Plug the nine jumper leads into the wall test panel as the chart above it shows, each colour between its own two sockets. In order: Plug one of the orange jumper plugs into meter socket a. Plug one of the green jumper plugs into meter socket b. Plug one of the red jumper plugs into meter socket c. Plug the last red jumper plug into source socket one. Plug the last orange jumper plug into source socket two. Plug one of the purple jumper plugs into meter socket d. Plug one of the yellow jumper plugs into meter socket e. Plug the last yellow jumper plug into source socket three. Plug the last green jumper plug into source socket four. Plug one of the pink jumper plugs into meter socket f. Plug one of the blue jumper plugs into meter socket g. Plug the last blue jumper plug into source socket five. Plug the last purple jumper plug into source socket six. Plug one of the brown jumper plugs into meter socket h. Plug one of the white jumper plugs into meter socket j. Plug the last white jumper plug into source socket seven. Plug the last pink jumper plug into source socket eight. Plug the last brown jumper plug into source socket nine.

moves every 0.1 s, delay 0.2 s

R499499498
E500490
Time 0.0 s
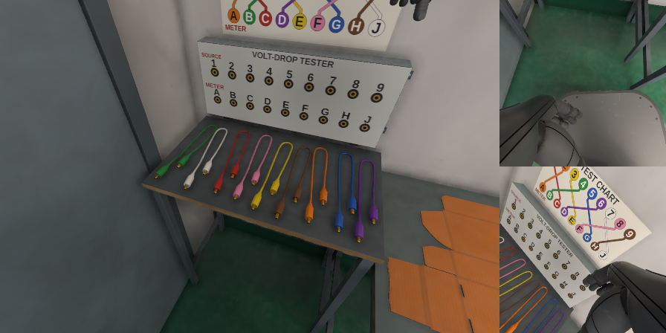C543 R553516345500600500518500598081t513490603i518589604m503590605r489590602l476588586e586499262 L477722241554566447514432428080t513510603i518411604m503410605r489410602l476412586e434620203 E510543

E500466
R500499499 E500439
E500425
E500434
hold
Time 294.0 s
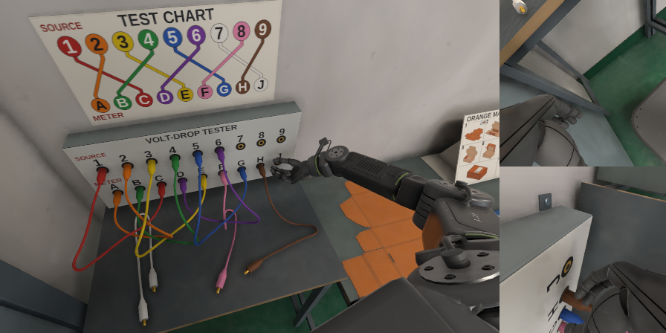C547 R521637382402490517491599509030t512518605i520560605m506561605r492534555l482532550e589588306 L440695220509594467537466414080t513510603i518411604m503410605r489410602l476412586e467606156 E474547

R503425486533466501500
R493433476534466503500
R481444465535466504500
R471455456535467505500
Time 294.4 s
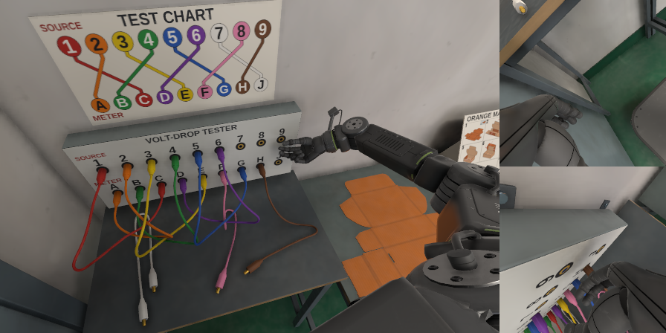C547 R523615377403490480483592537030t512518605i520560605m506561605r492534555l482532550e593580307 L440696220509594466537466414080t513510603i518411604m503410605r489410602l476412586e467606156 E474547

R461465447536468506500
R453474439536468506500
R447482433536469507500e502502497
R443489430535469507500e498506499
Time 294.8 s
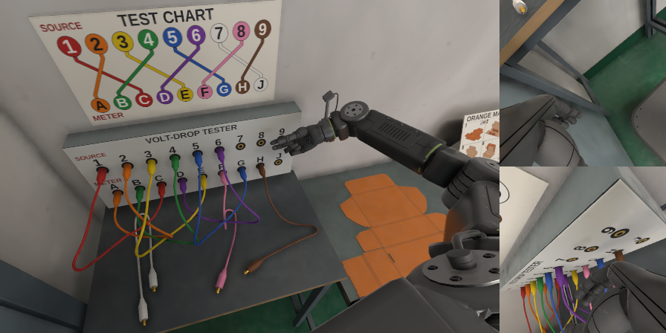C547 R514603362416500446463572558030t512518605i520560605m506561605r492534555l482532550e595579305 L440696220509594466537466414080t513510603i518411604m503410605r489410602l476412586e467606156 E474547

R442494428535469507500e492510503
R441498427536469507500
R442501427536469508500
R443504427536469508500
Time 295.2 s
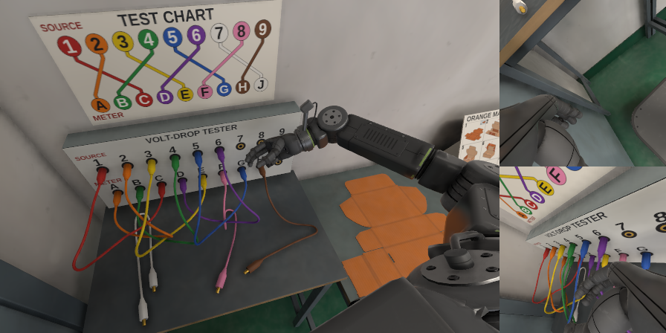C547 R497602340436520425439546564030t512518605i520560605m506561605r492534555l482532550e594581306 L440696220509594466537466414080t513510603i518411604m503410605r489410602l476412586e467606156 E474547

R444508427535468508500
R444510427535468508500
R445514427534467508500
R445517428534467509500e448525516
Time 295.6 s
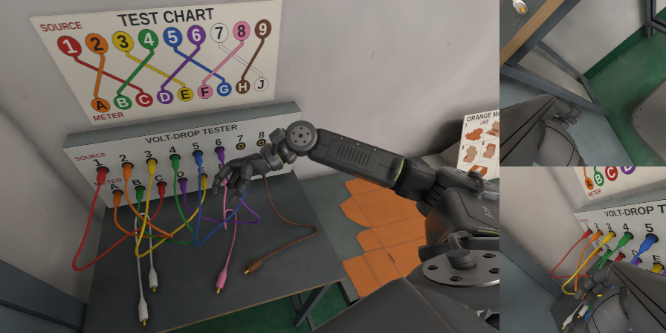C547 R481605318460545420416518552030t512518605i520560605m506561605r492534555l482532550e586588309 L440696220509594466537466414080t513510603i518411604m503410605r489410602l476412586e467606156 E474547

R446521431533466509500
R447525435532466509500
R449531442531465509500
R450537449531464509500
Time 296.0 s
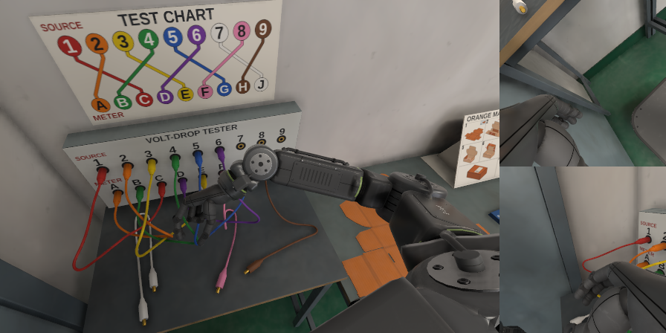C547 R466612298482569430402496522030t512518605i520560605m506561605r492534555l482532550e569596314 L440696220509594466537466414080t513510603i518411604m503410605r489410602l476412586e467606156 E474547

R451544459530463509500
R451551468528464509500
R452560478522469508500
R453567487517477506500
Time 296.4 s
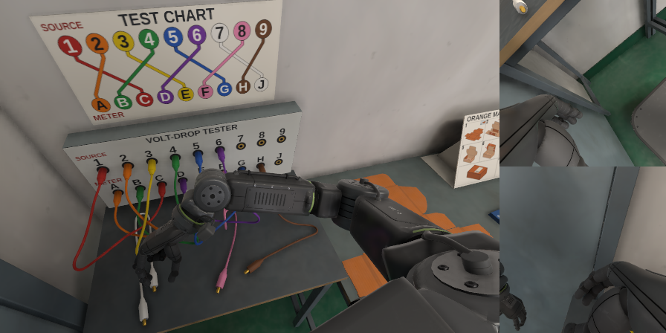C547 R451625285498587450403487481030t512518605i520560605m506561605r492534555l482532550e548602314 L440696220509594467537466414080t513510603i518411604m503410605r489410602l476412586e468606156 E474547

R457569497510486504500
R462567504
R470558508
R477547509
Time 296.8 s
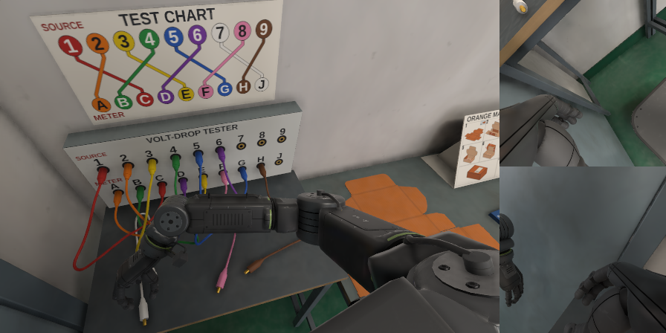C547 R438646283503592462409486460030t512518605i520560605m506561605r492534555l482532550e531606309 L441696220509594467537466414080t513510603i518411604m503410605r489410602l476412586e468606156 E474547

R486531506
hold
hold
hold
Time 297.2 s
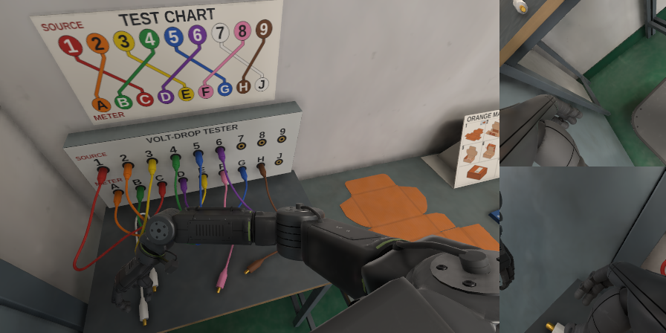C547 R432658286503593462410486459030t512518605i520560605m506561605r492534555l482532550e523609304 L441696220509594467537466414080t513510603i518411604m503410605r489410602l476412586e468606156 E474547

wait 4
R501500500
R501500501
hold
hold
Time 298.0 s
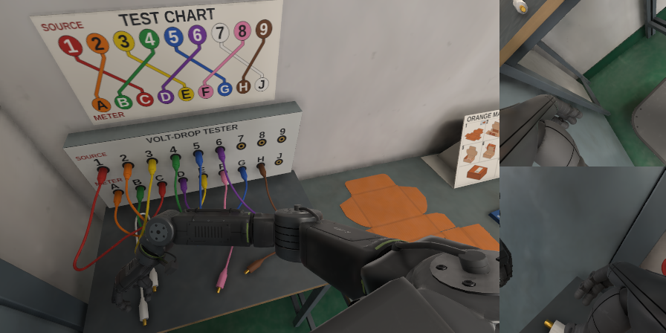C547 R432658286502593463410486459030t512518605i520560605m506561605r492534555l482532550e523609304 L441696220509594467537466414080t513510603i518411604m503410605r489410602l476412586e468606156 E474547

R501499500
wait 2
R502509501497501503500
R501519502494501506500
R500530503491502508500
R498534503491502508500
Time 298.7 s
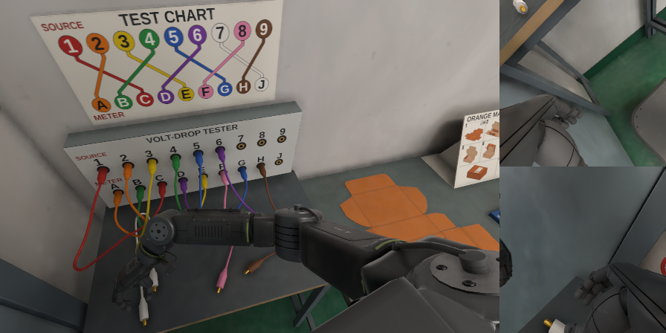C547 R432659286501592462410484460030t512518605i520560605m506561605r492534555l482532550e523610303 L441696220509594467537466414080t513510603i518411604m503410605r489410602l476412586e468606156 E474547

R497534501493501506500
R497530499496501504500
R497524497
R497517497
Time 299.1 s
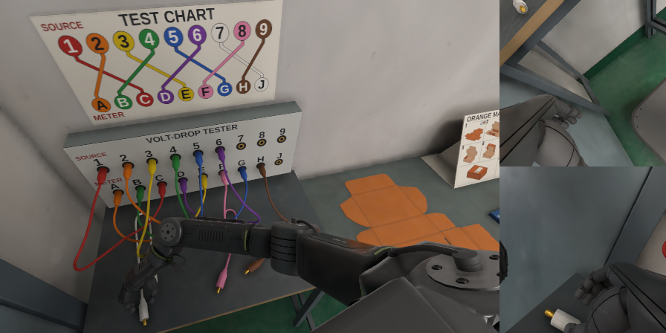C547 R431669287494588453411474463030t512518605i520560605m506561605r492534555l482532550e518613296 L441696220509594467537466414080t513510603i518411604m503410605r489410602l476412586e468606156 E474547

R498511498
hold
hold
hold
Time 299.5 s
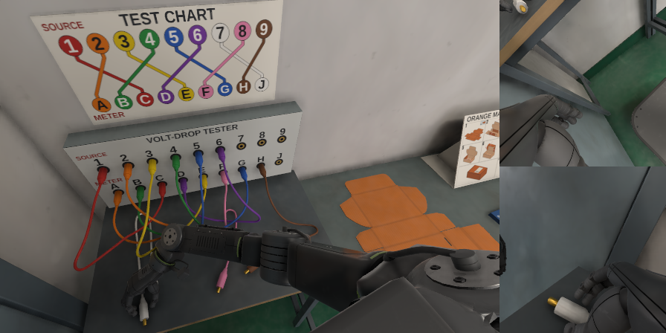C547 R430674287492588453411473464029t513519604i520560605m506561605r492534555l482532550e515613294 L441696220509594467537466414080t513510603i518411604m503410605r489410602l476412586e468606157 E474547

hold
R500501498t498501500i500498500m500498500
Rt498507500i500492500m500492500
Rt499506500i500493500m500493500
Rt499505499i499498499m500499499
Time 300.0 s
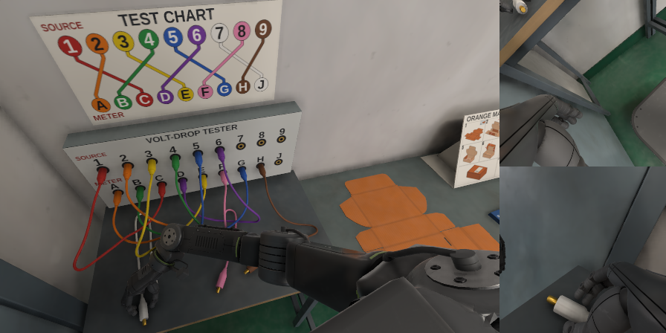C547 R429674287493588453411473463027t514520604i520559605m505559605r492534555l482532550e515613294 L440696220509594467537466414080t513510603i518411604m503410605r489410602l476412586e467606157 E474547

Rt500509498i499497499m500497499r500500498l500501498
R501499499t500514496i499495498m499495498l501500498
R501498500t500512496r500500497l501500498
R501496500t500507498i500495499l501501498
